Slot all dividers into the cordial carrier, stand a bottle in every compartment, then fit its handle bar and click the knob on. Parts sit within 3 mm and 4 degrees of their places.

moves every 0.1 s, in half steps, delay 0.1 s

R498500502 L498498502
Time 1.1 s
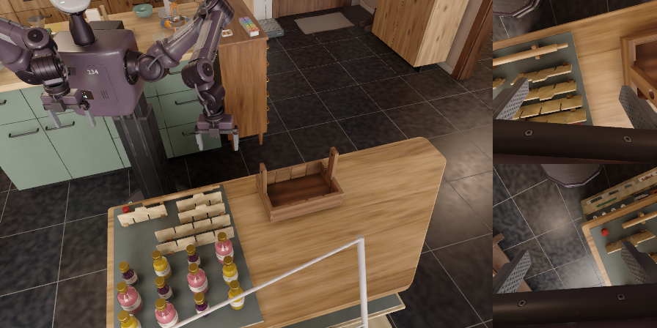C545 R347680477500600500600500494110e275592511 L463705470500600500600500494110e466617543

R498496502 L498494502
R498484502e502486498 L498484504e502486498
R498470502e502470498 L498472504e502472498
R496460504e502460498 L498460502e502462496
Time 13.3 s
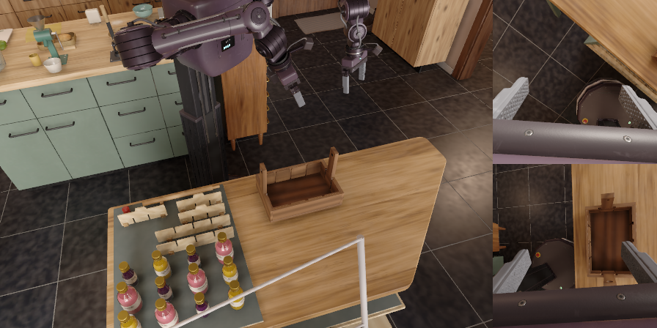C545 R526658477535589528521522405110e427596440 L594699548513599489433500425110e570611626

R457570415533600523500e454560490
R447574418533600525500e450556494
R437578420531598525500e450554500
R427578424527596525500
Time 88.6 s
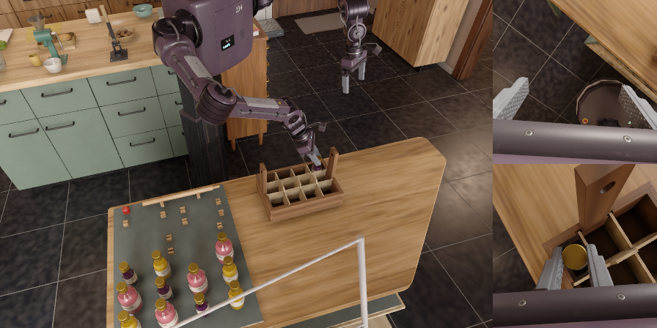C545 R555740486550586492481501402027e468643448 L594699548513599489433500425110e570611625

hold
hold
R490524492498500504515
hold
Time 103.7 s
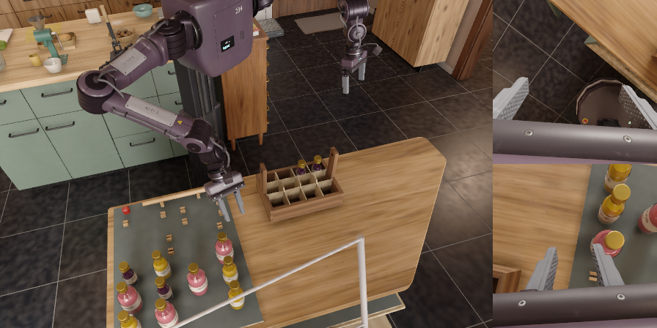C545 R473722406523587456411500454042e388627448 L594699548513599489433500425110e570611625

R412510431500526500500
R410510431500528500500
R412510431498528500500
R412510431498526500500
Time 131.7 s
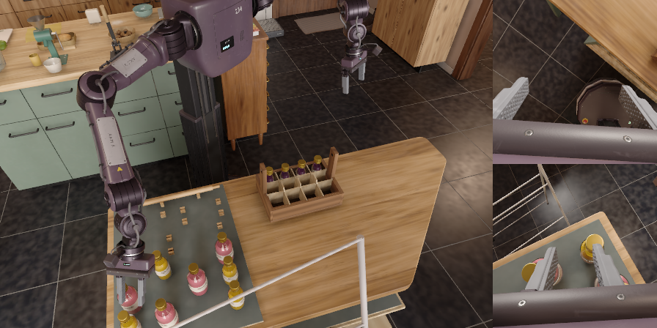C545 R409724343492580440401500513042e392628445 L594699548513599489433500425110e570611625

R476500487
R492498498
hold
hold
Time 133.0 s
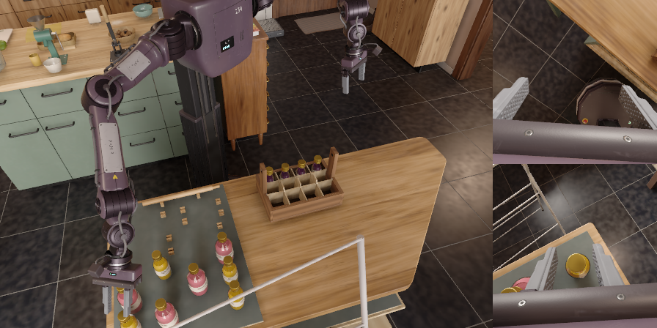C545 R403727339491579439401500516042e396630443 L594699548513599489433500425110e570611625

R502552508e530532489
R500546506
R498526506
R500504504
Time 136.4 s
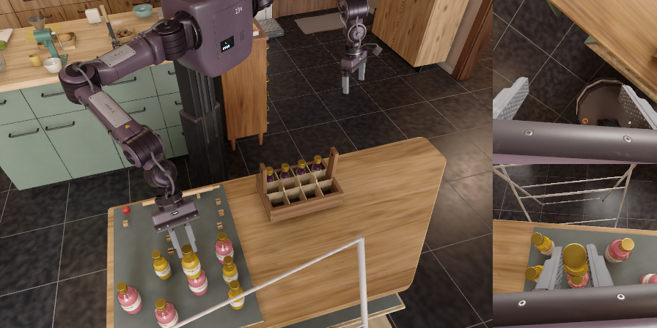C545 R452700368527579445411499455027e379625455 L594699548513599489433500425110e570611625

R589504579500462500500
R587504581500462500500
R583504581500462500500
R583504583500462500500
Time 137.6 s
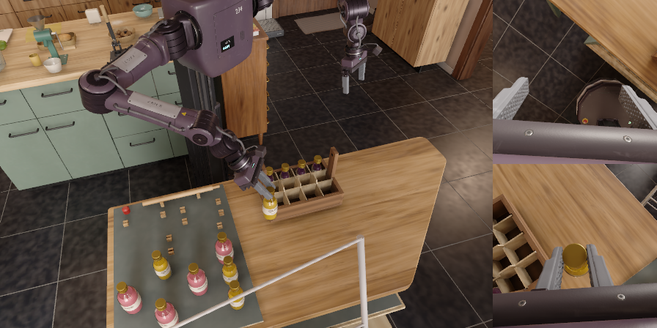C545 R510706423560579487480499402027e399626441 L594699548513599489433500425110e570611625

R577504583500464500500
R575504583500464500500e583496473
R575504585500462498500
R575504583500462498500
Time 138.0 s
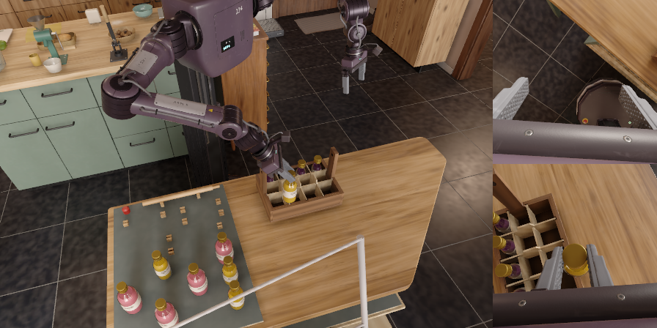C545 R525707440561579502505500400027e412626437 L594699548513599489433500425110e570611625

R575506585500464500500
R575504583500464500500
R571508584500464500500
R571510582500464500500
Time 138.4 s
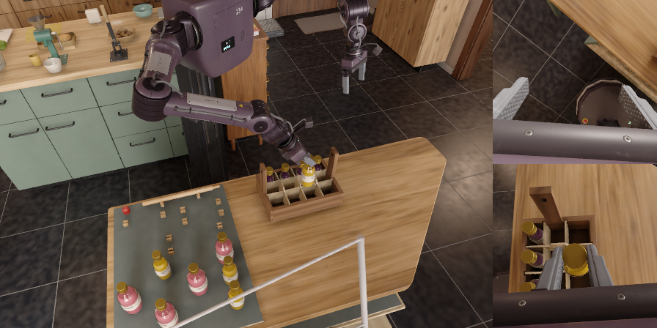C545 R545710460557579522536500407027e437627435 L594699548513599489433500425110e570611626

R561514572500468498500e593504517
R544520553500476498500e575510517
R523520529500486500500e547510514
R504516510
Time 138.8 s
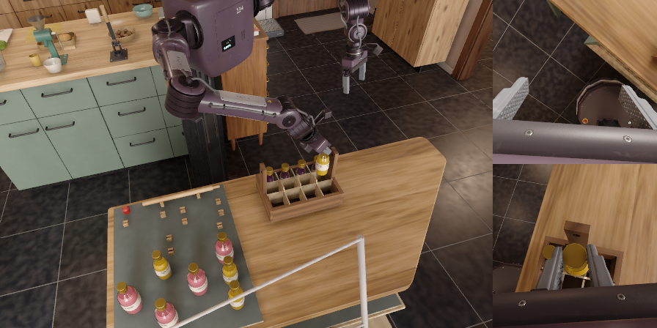C545 R557713474552579533554500416027e451628438 L594699548513599489433500425110e570611626

R496508500
hold
hold
hold
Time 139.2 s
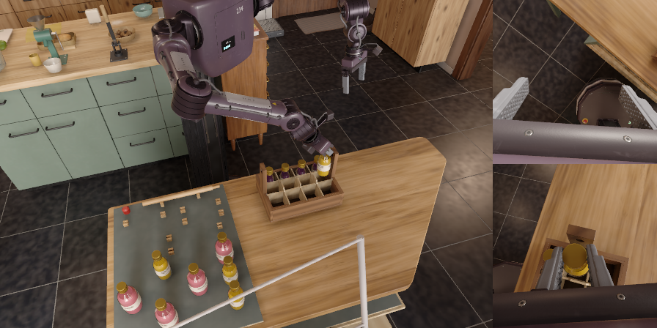C545 R558716475551579534556500417027e454630439 L594699548513599489433500425110e570611626

hold
hold
hold
R494498498
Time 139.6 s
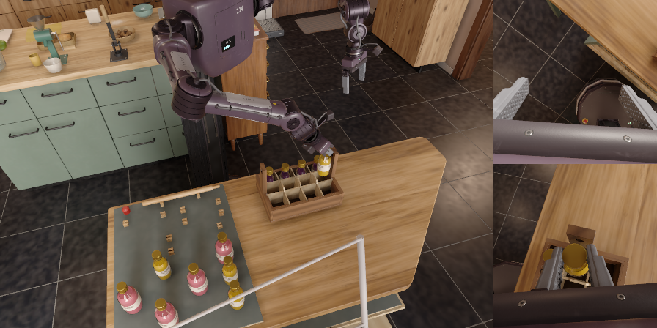C545 R558716475551579534556500417027e454630439 L594699548513599489433500425110e570611626

hold
R494498498
hold
hold
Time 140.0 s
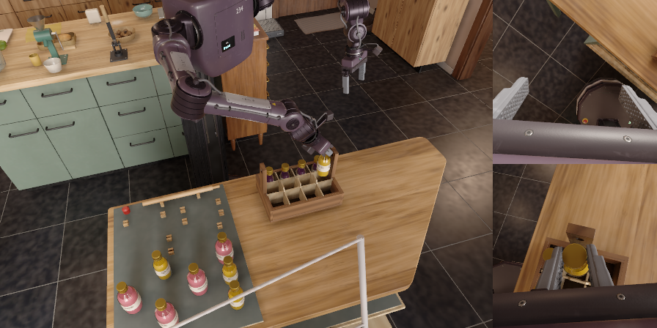C545 R557716475551579534556500417027e453630439 L594699548513599489433500425110e570611626

R496502504500500498500
R496510508
R496522506
R498530500
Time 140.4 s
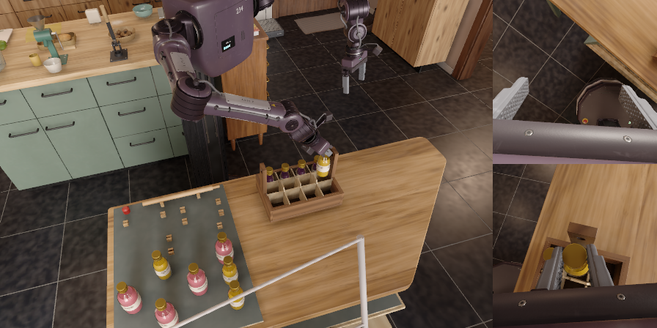C545 R557718475551579534556500417027e453631439 L594699548513599489433500425110e570611626

R496536498
R496540500
R496542500
R496546500
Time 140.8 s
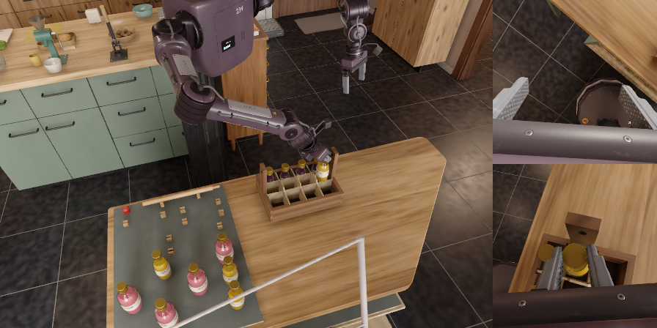C545 R557726476551579534556500417027e455635440 L594699548513599489433500425110e570611626

R496540500
R496532500
R496516498
R496502500
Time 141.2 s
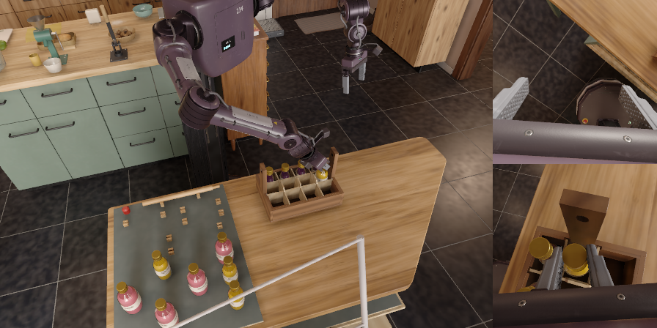C545 R557736475551579534556500417027e457640442 L594699548513599489433500425110e570611626

hold
hold
R498498500500498500515
hold
hold
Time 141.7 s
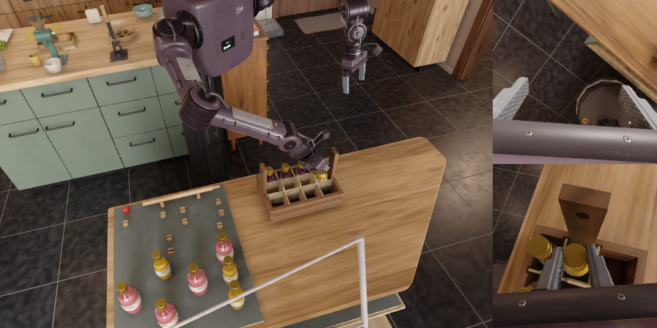C545 R557736475551579535556500417027e457641442 L594699548513599489433500425110e570611626

hold
hold
hold
R494486498502502500500
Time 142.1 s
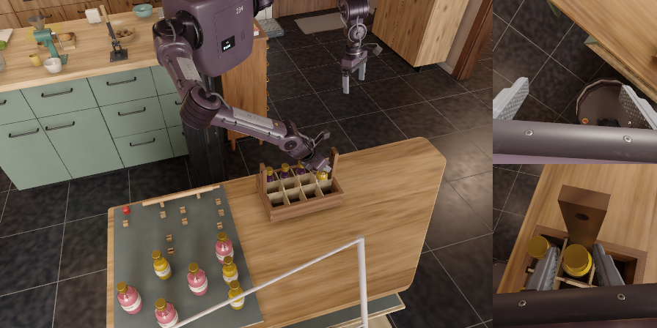C545 R557736475551579535557500418042e458640442 L594699548513599489433500425110e570611626

R494460496
R489446478500508500500
R478450453498520500500
R466468429498530502500
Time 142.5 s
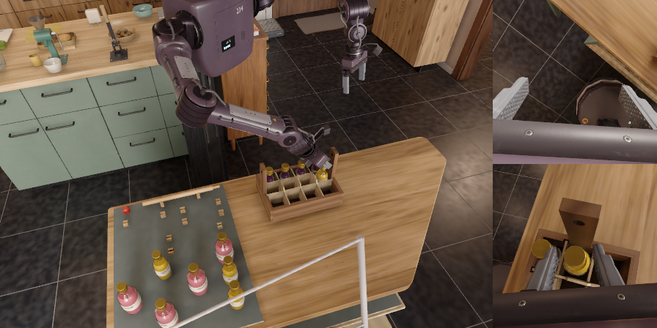C545 R556728472553579532552500415042e451636439 L594699548513599489433500425110e570611626

R461484417498534502500
R459496411500536502500
R459500411500536502500
R459500411500536502500
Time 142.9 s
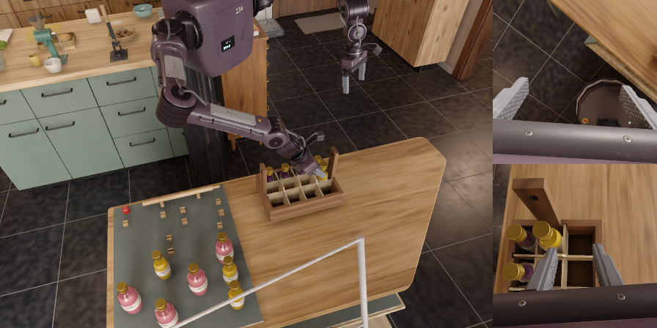C545 R549725456557580519531500405042e442634436 L594699548513599489433500425110e570611626

R457500413498536502500e464492495
R457498413498536504500
R457498415500536504500
R453498416500536502500
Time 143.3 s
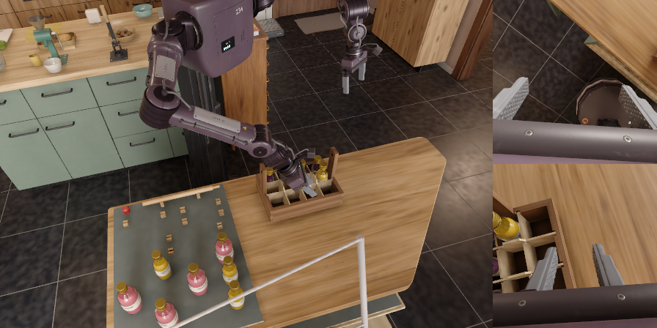C545 R539725434558581500501500400042e430633435 L594699548513599489433500425110e570611626

R449500418500536502500
R449498418500536502500
R447498420500536502500
R443500422500536504500
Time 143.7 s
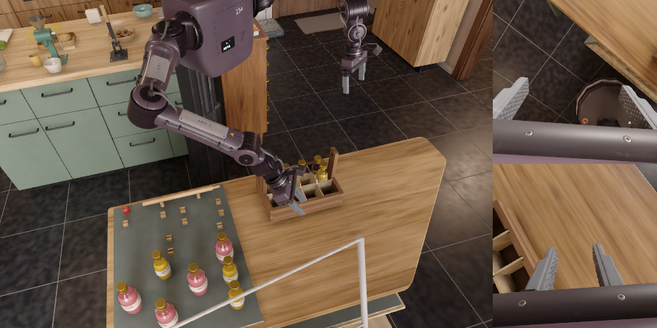C545 R529725415555582485473500404042e422633436 L594699548513599489433500425110e570611626

R441500424500536504500e488492500
R441498426500536502500
R437498426500536502500
R434500430502536502500
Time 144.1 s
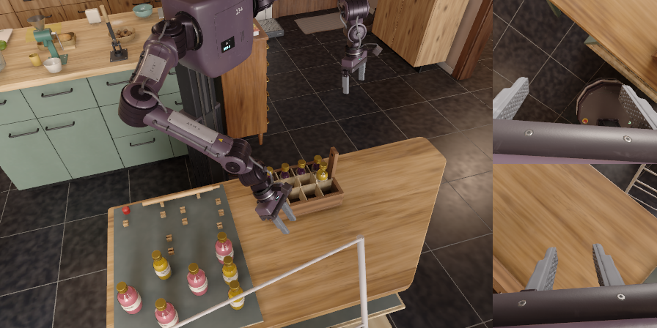C545 R518725400548583473451500413042e419631436 L594699548513599489433500425110e570612626

R434498430502536502500
R434498432502536502500
R430500434502536504500
R430498434500536502500
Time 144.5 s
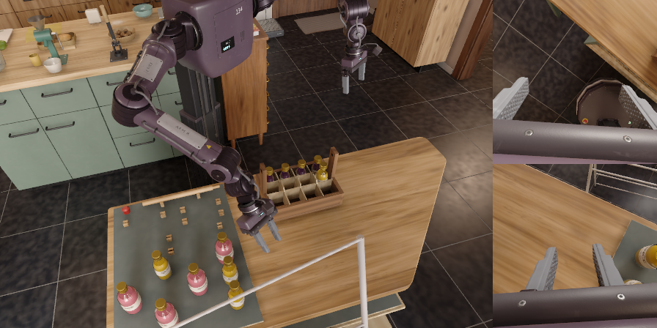C545 R501725382536585461427500432042e414632437 L594699548513599489433500425110e570612626

R430498434500538502500
R430498434502538502500
R432498436502536502500e514496498
R438498444502530502500
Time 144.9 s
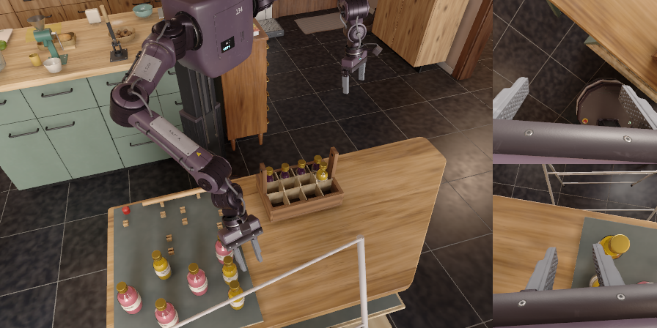C545 R488725369525586455412500453042e413632437 L594699548513599489433500425110e570612626

R453496458500524500500
R469498475500516500500
hold
R498496502
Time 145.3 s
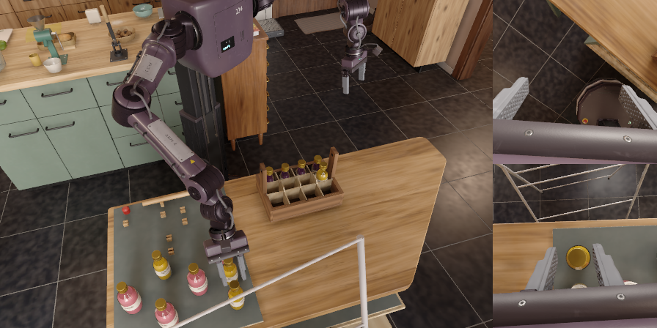C545 R478726359515586452405500470042e415632437 L594699548513599489433500425110e570611625

hold
hold
R500498502
R500502502
R498524504
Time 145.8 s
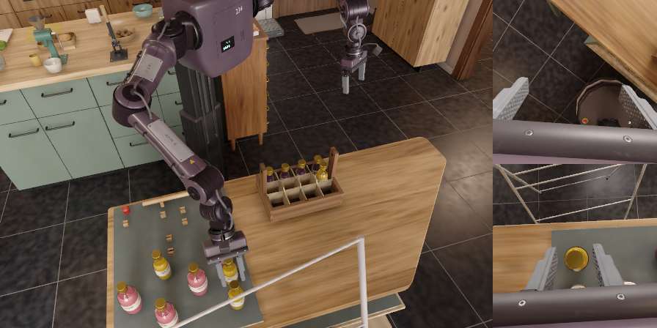C545 R477725359515586452405500470042e415632437 L594699548513599489433500425110e570611626

R498544506
R498552506
R498546504
R498526504
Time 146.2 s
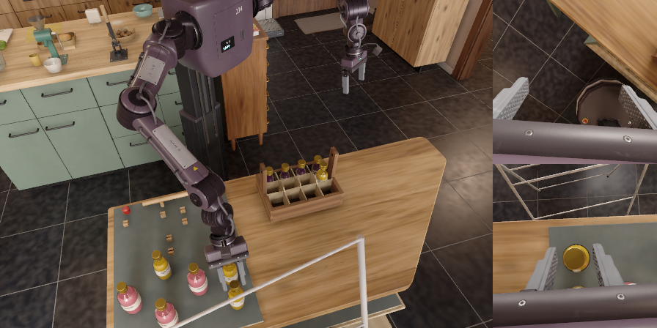C545 R478734359515586452405500470042e418635437 L594699548513599489433500425110e570611626

R498506504500500500500
R498498504
hold
hold
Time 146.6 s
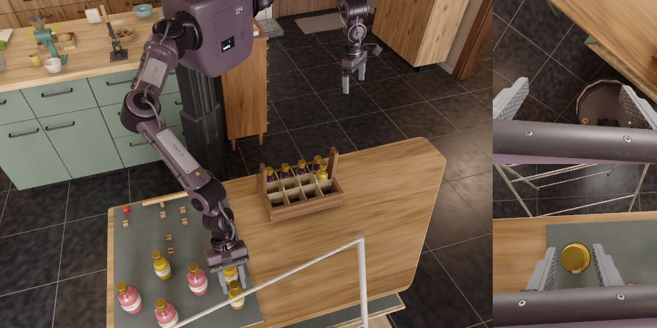C545 R477738359515586452405500470042e419637437 L594699548513599489433500425110e570611626

hold
R500498504
R502498504
hold
hold
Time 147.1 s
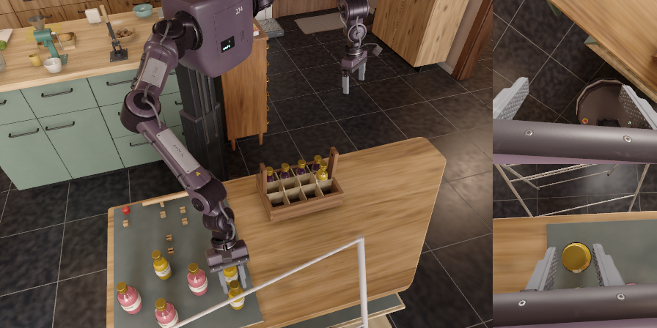C545 R478738359515586452405500470042e419637437 L594699548513599489433500425110e570611626

hold
R498498502500500500460
R498498502500500500460
R498496502500500500460
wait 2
R500498504500500500468
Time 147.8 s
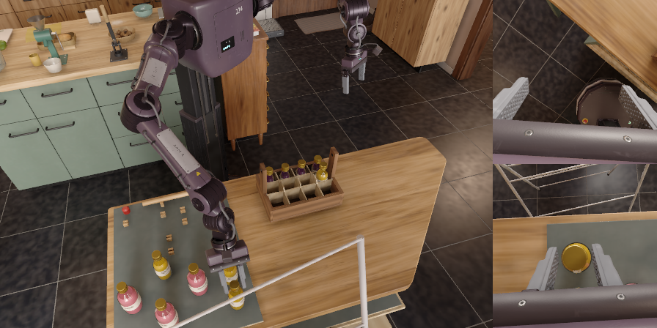C545 R478737359515587452405500470027e419637437 L594699548513599489433500425110e570611626

hold
hold
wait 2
R500488504
R498468504
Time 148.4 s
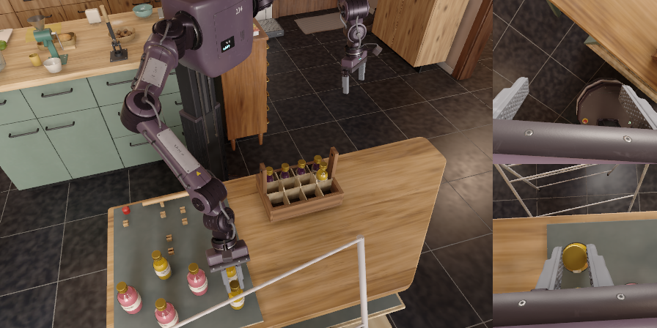C545 R478737360515587452405500470027e419637437 L594699548513599489433500425110e570611626

R504456508
R515462520498496500500
R533472541498490500500
R554474562500484500500
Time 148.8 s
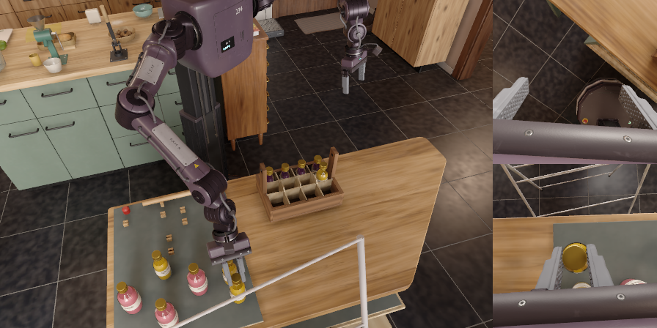C545 R480731362516586452405499468027e416634437 L594699548513599489433500425110e570611626

R567476578500480500500
R569478584500478500500
R569480584500476498500e516492497
R569480586500476498500e520490495
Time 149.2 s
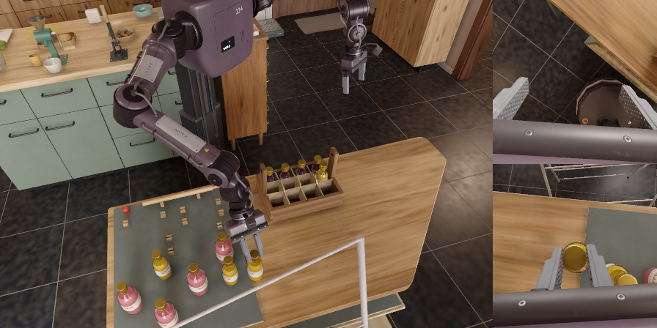C545 R495726379523586455411499454027e415633437 L594699548513599489433500425110e570611626

R567482588500478500500
R563482588500478500500
R563480590500478500500
R557482592500478500500
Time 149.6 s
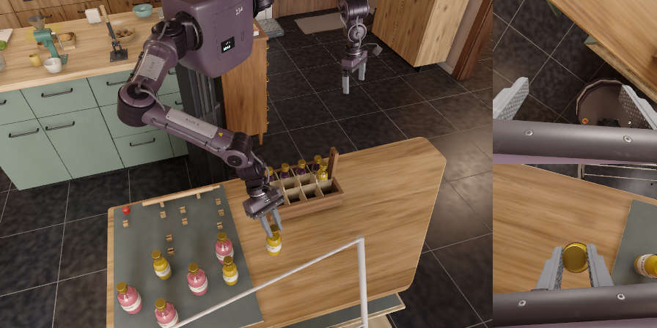C545 R511722400531586460422499437027e420631436 L594699548513599489433500425110e570612626

R557482594500476500500
R553482596500476500500
R551480596500478498500e540496499
R547482598502478500500e542494497
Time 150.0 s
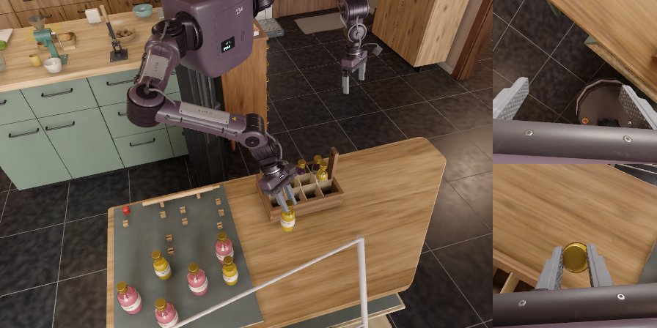C545 R523719421538586466434499425027e426631435 L594699548513599489433500425110e570611626

R544482601502478500500e546498500
R542482601500478500500e546504500
R540480601500478498500e548502504
R538482603500478498500e552500504
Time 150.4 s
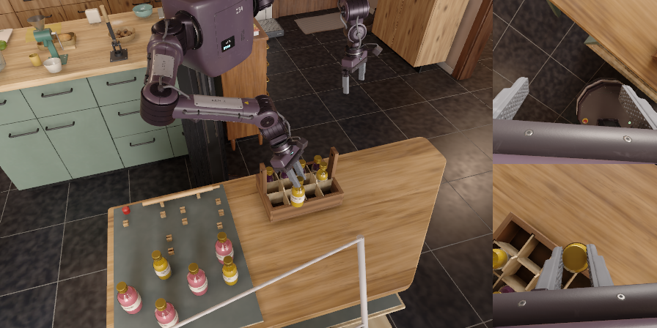C545 R532716441542587473446500416027e433631435 L594699548513599489433500425110e570611626

R536484603500478500500e558502506
R534490603500478500500e562502510
R531496589500480500500
R520506565500484500500
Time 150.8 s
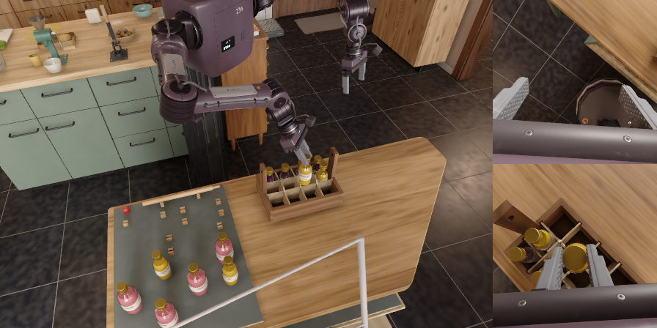C545 R540713463546586480461500408027e445631437 L594699548513599489433500425110e570611626

R509512540
R501512516
R496508502500498500500
R496504498
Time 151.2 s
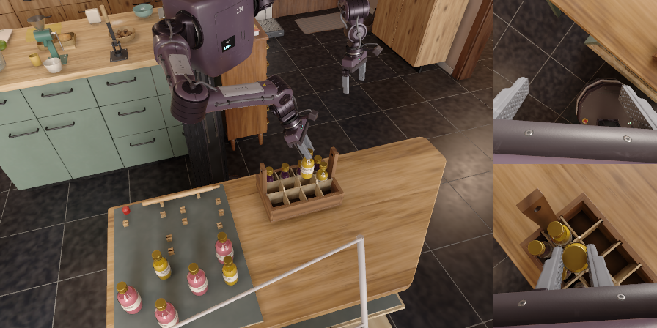C545 R542716470547587483466500406027e452633439 L594699548513599489433500425110e570611626

hold
hold
hold
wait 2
R494496498
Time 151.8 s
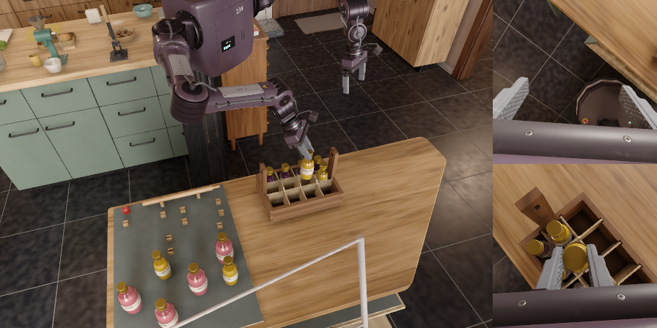C545 R542717470547587483467499406027e452633439 L594699548513599489433500425110e570611626

hold
hold
hold
R498510500502500504500
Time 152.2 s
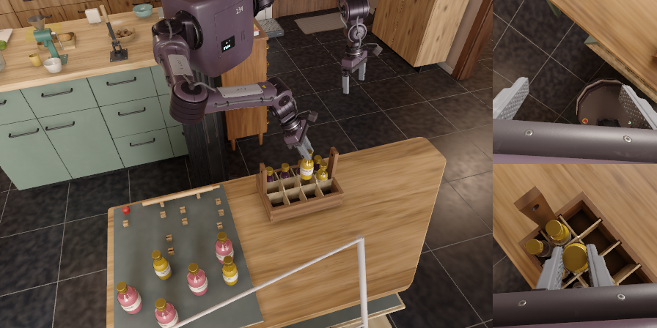C545 R542717470547587483467500406027e451633438 L594699548513599489433500425110e570611626

R500520500502500508500
hold
R498500500
hold
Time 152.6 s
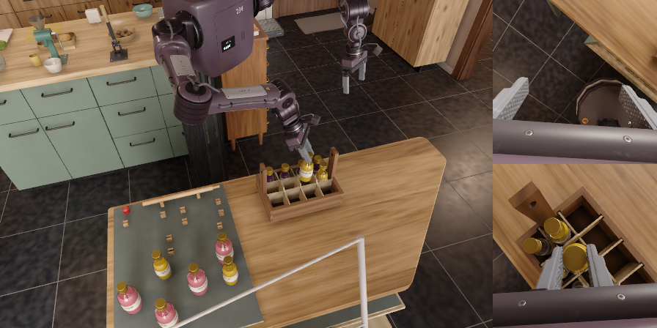C545 R543720470544589484467499406027e454634439 L594699548513599489433500425110e570611626

hold
R494512498502502500500
R494528498
R494538498
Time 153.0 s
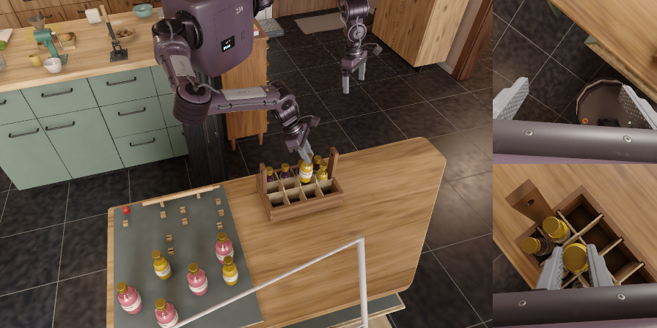C545 R542723469543589484466500406027e453636439 L594699548513599489433500425110e570611626

R496542500
R496548500
R496552500
R496546500500500498500
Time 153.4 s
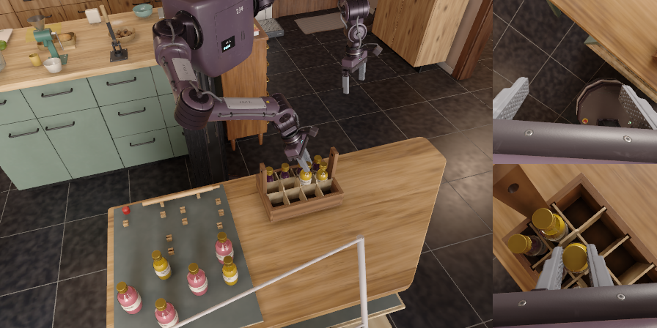C545 R542734469543589484466500406027e454641441 L594699548513599489433500425110e570611626

R496538502
R496522500
hold
hold
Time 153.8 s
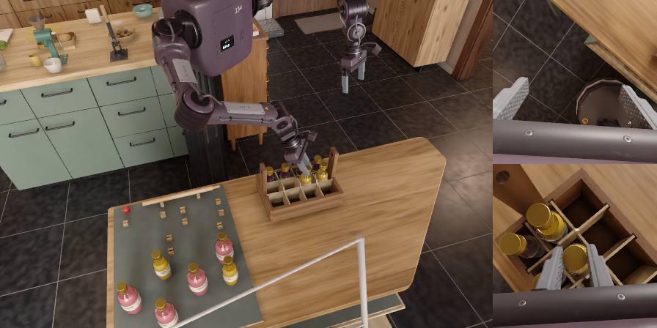C545 R542737469546587483466500406027e454643441 L593699549513598488433500425110e570611625

hold
R494502500
R492482500
R494460500
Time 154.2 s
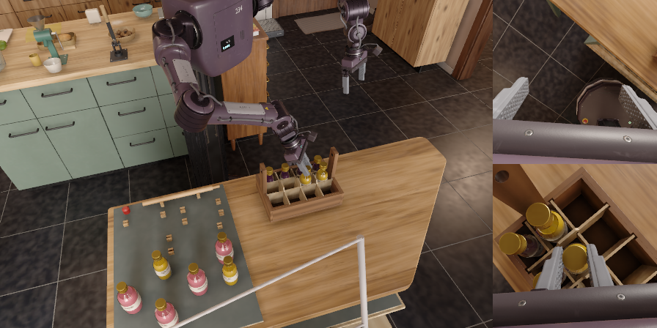C545 R542736469544589484466500406027e454642441 L595700548513599489433500425110e570611625

R496442502e500470494
R494442504
R496444502
R498450500
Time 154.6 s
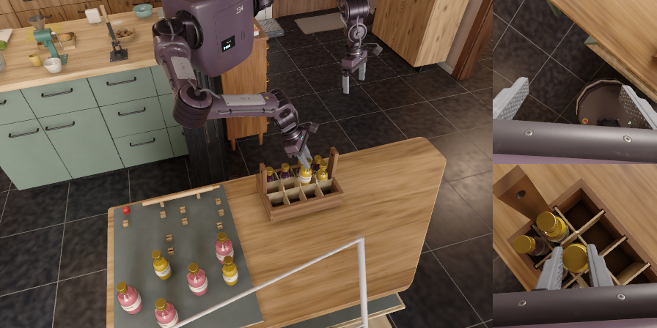C545 R542724469544588484466500406027e453636439 L594699548513599489433500425110e570611626

R498456500
R500472500
R498490500
hold
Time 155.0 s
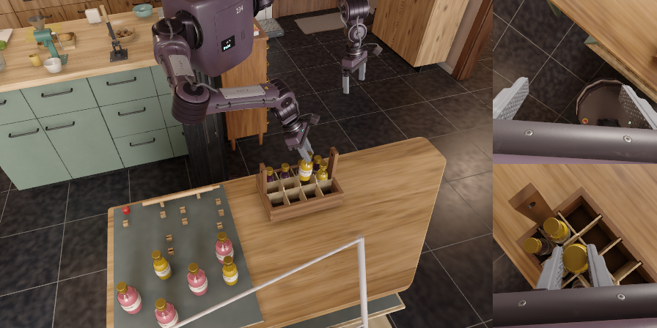C545 R542719469544589484466500406027e452634439 L594699548513599489433500425110e570611626

hold
R498494502
R500494502498498498500
R500500500
R498508500500500498500
